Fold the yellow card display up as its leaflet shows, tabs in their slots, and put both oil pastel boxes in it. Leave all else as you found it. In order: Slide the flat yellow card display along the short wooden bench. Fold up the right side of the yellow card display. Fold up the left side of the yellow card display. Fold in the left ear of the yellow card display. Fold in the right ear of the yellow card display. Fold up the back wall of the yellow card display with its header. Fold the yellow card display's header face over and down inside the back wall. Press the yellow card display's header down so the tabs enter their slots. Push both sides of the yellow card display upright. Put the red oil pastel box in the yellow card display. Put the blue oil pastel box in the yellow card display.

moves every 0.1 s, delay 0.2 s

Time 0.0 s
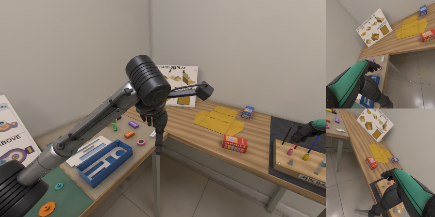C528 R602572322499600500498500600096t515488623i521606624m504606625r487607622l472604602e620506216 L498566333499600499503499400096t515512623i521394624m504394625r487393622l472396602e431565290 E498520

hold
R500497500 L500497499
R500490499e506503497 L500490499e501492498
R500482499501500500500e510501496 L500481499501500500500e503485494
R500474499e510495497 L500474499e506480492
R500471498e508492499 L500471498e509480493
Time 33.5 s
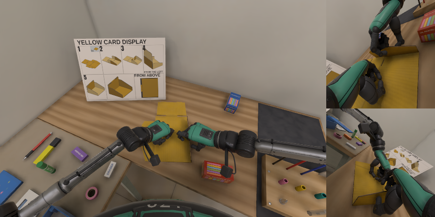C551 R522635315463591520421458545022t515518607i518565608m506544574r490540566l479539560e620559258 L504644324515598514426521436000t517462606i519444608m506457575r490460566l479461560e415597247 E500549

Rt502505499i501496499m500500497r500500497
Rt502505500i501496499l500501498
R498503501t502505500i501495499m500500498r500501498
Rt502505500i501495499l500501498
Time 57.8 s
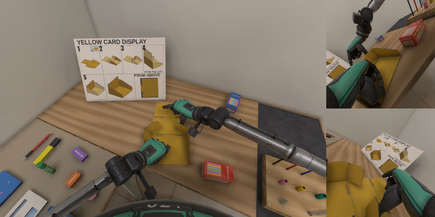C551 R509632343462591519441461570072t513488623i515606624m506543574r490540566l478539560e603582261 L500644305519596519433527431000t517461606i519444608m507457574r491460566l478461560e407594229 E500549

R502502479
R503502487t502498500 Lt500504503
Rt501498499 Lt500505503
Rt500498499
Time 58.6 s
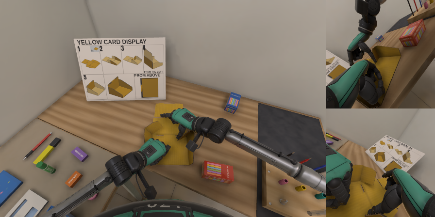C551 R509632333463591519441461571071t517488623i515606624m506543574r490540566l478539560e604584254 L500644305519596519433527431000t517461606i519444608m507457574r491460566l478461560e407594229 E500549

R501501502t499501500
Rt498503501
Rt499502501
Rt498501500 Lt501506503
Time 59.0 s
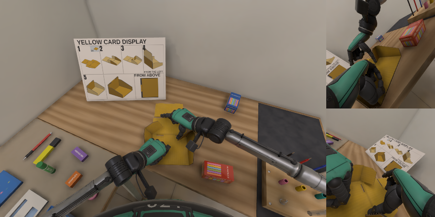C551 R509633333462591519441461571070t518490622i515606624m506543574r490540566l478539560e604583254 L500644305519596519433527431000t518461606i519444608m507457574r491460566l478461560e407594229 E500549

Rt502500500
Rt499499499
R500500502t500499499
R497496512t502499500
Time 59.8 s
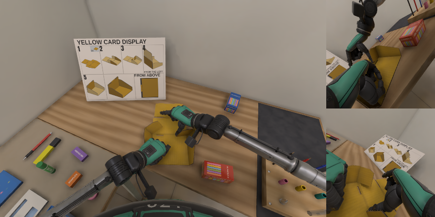C551 R507630339463591520441461571067t518492623i515606624m506543574r490540566l478539560e602583259 L500644305519596519433527431000t518462606i519444608m507457574r491460566l478461560e407594229 E500549

R509452509499501500500t498504501i500495501 Lt500505503
R510468509493506495500t499517501i500484504m500500498r500500498l501500499
R507493515485513489500t499500499i500496500m500500501r500501500l501500500
R504509519480518486500t499502499i500493499m500500501r500500501
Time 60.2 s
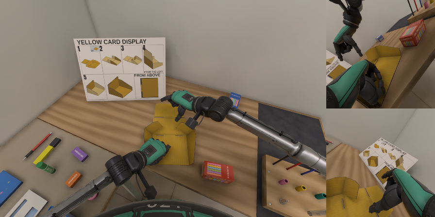C551 R510614345464591520442462572058t516498625i515599625m506543574r490540566l478539559e604578264 L500644305519596519433527431000t518462606i519444608m507457574r491460566l478461560e407594229 E500549

R503511521480519485500t500500495r500500501l500500501
R504511521480519485500t500508490i500497497 L499512500
R505512522480518484500t501511484i500494490
R505513522480518485500t501510486i501489483
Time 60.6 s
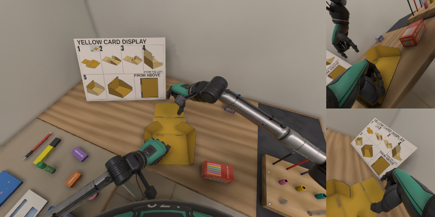C551 R513617351485599500457493590046t515505623i515590626m506543574r490540566l479539560e592580276 L500644305519596519433527431000t517462606i519444608m507457574r491460566l478461560e408594229 E500549

R503513522481517486500t500504492i501490485
R499517524486513489500t499502498i500497496
R495522527492508493500t500510497i500493498m500500497r500500497l500500498
R492528529497503496500t500500499i500500498m500500499r500500499l500500499
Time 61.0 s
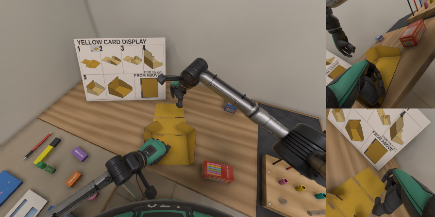C551 R515622359501597474482526595029t516516607i516577609m506543574r490540566l479539560e576576289 L500644305519596519433527431000t517462606i519444608m507457574r491460566l478461560e407594229 E500549

R491530528t500502499i500500499
R493532521501500500500t500497500i500501499m500500502r500500501l500500501
R496532512m500500501r500500501
R499523505
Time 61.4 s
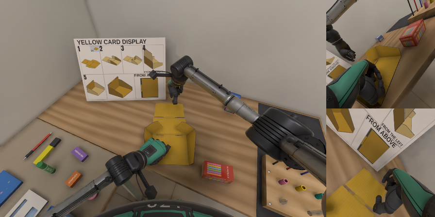C551 R512633369505595468488532594025t516519606i516576609m506543573r490540565l478539559e562573294 L500644305519596519433527431000t517462606i519444608m507457574r491460566l478461560e408594229 E500549

R500511502
hold
hold
hold
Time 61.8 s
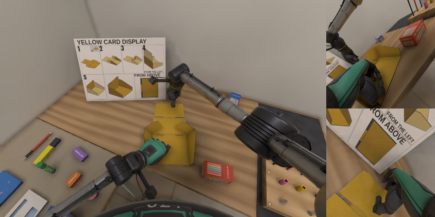C551 R511640371504595469488531594026t516518606i516575607m506543574r490540566l478539559e560574293 L500644305519596519433527431000t517462606i519444608m507457574r491460566l478461560e407594229 E500549

R499502502
R498504502500499500500 Lt501505503
R497505502
R497506502500499500500
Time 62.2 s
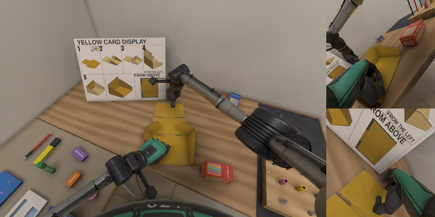C551 R511641371504595470488531594026t516518606i516575607m506543574r490540566l478539559e559574293 L500644305519596519433527431000t517462606i519444608m507457574r491460566l478461560e407594229 E500549

R499506503500499500500
R500506502
R500506501
R500506501
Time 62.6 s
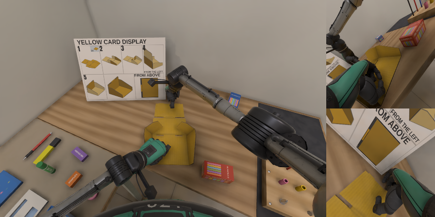C551 R510643372505595470486531594026t516518606i516575607m506543574r490540566l478539560e557574294 L500644305519596519433527431000t518462606i519444608m507457574r491460566l478461560e407594229 E500549

R500506501
R500507501 Lt501504502
R500500500i500502501
hold
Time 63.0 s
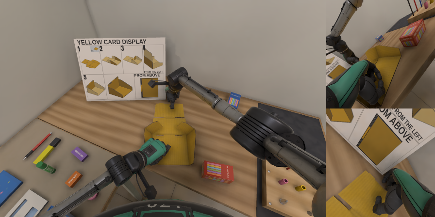C551 R510644372505595470486530594025t516518606i517574606m506543574r490540566l478539560e556574294 L500644305519596519433527431000t517462606i519444608m507457574r491460566l478461560e407594230 E500549

hold
hold
R500501501
hold
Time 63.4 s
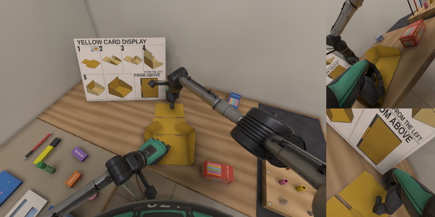C551 R510644372505595470486530594026t516518606i517575607m506543574r490540566l478539560e557574294 L500644305519596519433527431000t518462606i519444608m507457574r491460566l478461560e407594229 E500549

R500501499
R500501495i499501501 Lt501504503
R500501492
R500502491 Lt501503502
R501502492
R500502494i500499500
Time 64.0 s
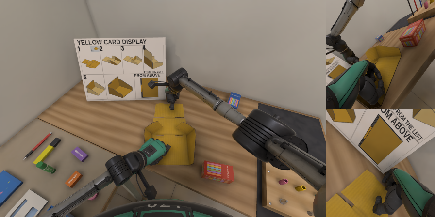C551 R510644369505595470486530594026t516518606i516576608m506543574r490540566l478539560e560576292 L500644305519596519433527431000t518461606i519444608m507457574r491460566l478461560e407594229 E500549

R500502496
hold
Ri500495499
R500503497i501494499
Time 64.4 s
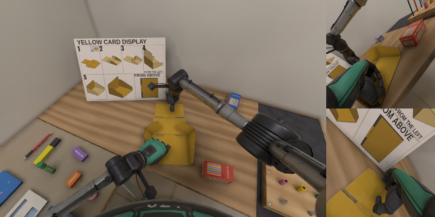C551 R510643367505596471486530595028t516518606i516579608m506543574r490540566l478539560e561577291 L500644305519596519433527431000t518461606i519444608m507457574r491460566l478461560e407594229 E500549

Ri501493499
Ri501492499 Lt500503502
Ri501491498
Ri501490498 Lt500502502
Ri501489498
R500502497
R500500496500500500500i502488498
R500498495502500500500
R499496496504499500500i502487497
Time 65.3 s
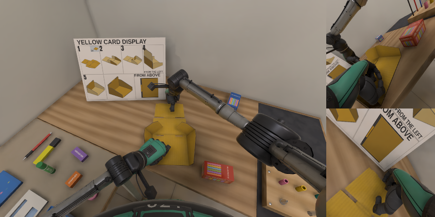C551 R510643367505596471486530595028t516518606i516579608m506543574r490540566l478539560e562577291 L500644305519596519433527431000t518461606i519444608m507457574r491460566l478461560e407594229 E500549

R499495495505499500500i502486496
R499494495505499500500i502486496
R498493494506499500500i502486496
R498494494506499500500i502486496 Lt500501502
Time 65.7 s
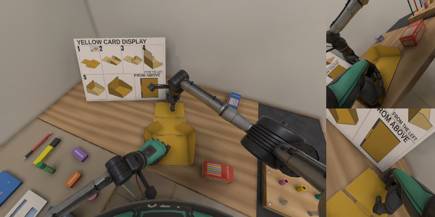C551 R510641367505597478487523596028t516518606i516578608m506543574r490540566l478539560e566579289 L500644305519596519433527431000t518461606i519444608m507457574r491460566l478461560e407594229 E500549

R499494493507500500500i502486496
R499494492507500500500
R499494491507499500500
R499494491507499500500i502488497
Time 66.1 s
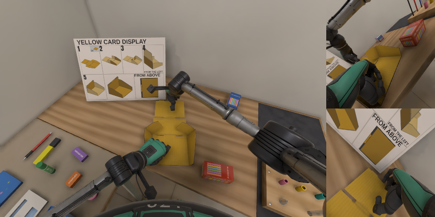C551 R510637367505599488487512598026t516518606i516575607m506543574r490540566l478539560e570581286 L500644305519596519433527431000t518461606i519444608m507457574r491460566l478461560e407594229 E500549

R499495491507499500500
R499496491508499499500
R499497491507499499500i501491498
R499498492506500500500i501493499
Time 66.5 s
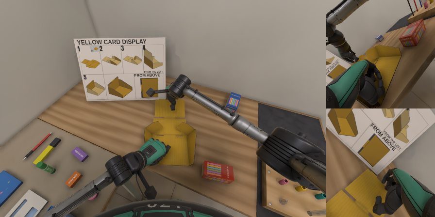C551 R510633365505600500487501599024t516518606i517572606m506543574r490540566l478539560e575582283 L500644305519596519433527431000t517461606i519444608m507457574r491460566l478461560e407594229 E500549

R499500493504500500500i501495499
R499502496i500496500
Ri500497500
Ri500498501
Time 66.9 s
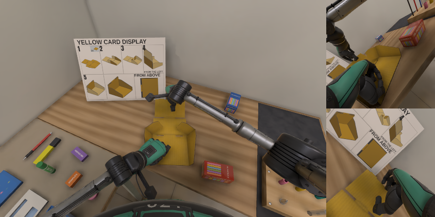C551 R510630363505599509487492599023t516518606i517570606m506543574r490540566l478539560e577584281 L500644305519596519433527431000t517461606i519444608m507457574r491460566l478461560e407594229 E500549

Ri500499500
Ri500499500 Lt501502502
Ri500504501
Rt501498504i499506506m500500504r500500501 Lt501503502
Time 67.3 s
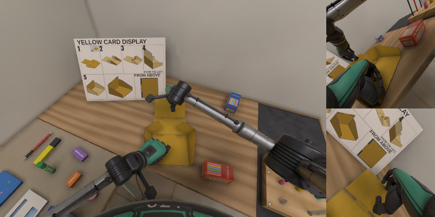C551 R510630363505599509487492599025t516518606i517572607m506543574r490540566l478539560e577584281 L500644305519596519433527431000t517461606i519444608m507457574r491460566l478461560e407594229 E500549

Rt502492512i498514514m499505522r500498512l501498505
Rt499481517i501521516m498528544r498512541l501500525
Rt498474512i503524509m498552543r496539553l497524545
Rt499480505i506515502m499551525r497564538l492559538
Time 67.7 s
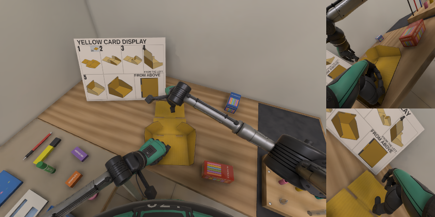C551 R510631363505600508486493599037t518513615i515585619m506545590r490538575l479537563e577584281 L500644305519596519433527431000t518461606i519444608m507457574r491460566l478461560e407594229 E500549

Rt499489499m500532507r500547515l493562515
Rm500516500r501525500
Ri501501500r501512498l500514494
Rl500505497 Lt500503502
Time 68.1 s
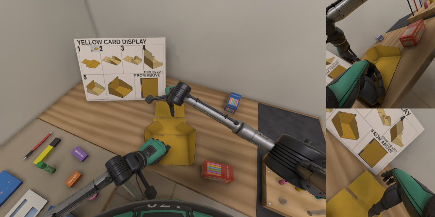C551 R510631363505600508486493599096t516489623i520604625m504600626r487597623l472596606e577584281 L500644305519596519433527431000t518461606i519444608m507457574r491460566l478461560e407594229 E500549

Rt500499500m500502500r500505499
R501501506496500501500t500510501i500495501m500495500r500495500l500496502
R503502517488499503500i500492501m500489500r500488500l500495503
R503505525482499504500t500513501i500489501m500488500r500488500l500493503
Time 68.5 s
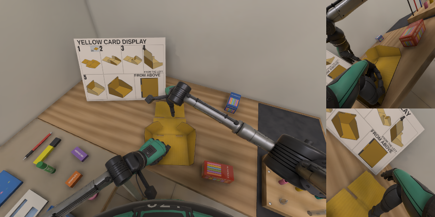C551 R510631363505600508486493599096t515488623i521605624m504606625r488606622l472602603e577584281 L500644305519596519433527431000t518461606i519444608m507457574r491460566l478461560e407594229 E500549

R501511526480501502500t500512500i500488500m500488500r500489500l500491504
R498516519482502499500t500512500i500489500m500488500r500489500l500492503
R497516512485502498500t500506500i500491500m500494500r500495500l500492502
R499513505489502498500t500506500i500496500m500495500r500496500l500494500
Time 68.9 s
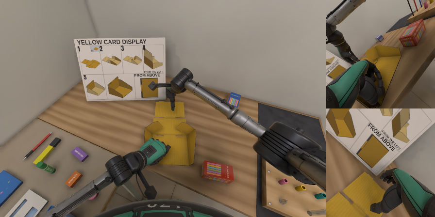C551 R510634370502599483487517598070t515505624i521590626m504591625r488591622l472592608e566577290 L500644305519596519433527431000t517461606i519444608m507457574r491460566l478461560e407594229 E500549

R500508500494503499500i500496500m500495500r500495500l500496500
R500503496497503500500i500496500m500495500l500498500
R499500493498503500500t500503500i500498500m500499500r500496500
R500499492498503499500t500501500i500499500m500499500r500499500l500499500
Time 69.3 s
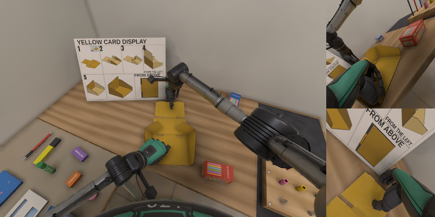C551 R510639371503595470490530595056t515512624i521583626m504583625r488584622l472584609e559574293 L500644305519596519433527431000t518461606i519444608m507457574r491460566l478461560e408594229 E500549

R499498493497502499500t500504500i500497500m500498500r500499500
R500496493t500499500i500499500m500499500
R499491492499501500500t500499500
R500488489499502500500t500501500i500499500m500499500r500495500l500496500
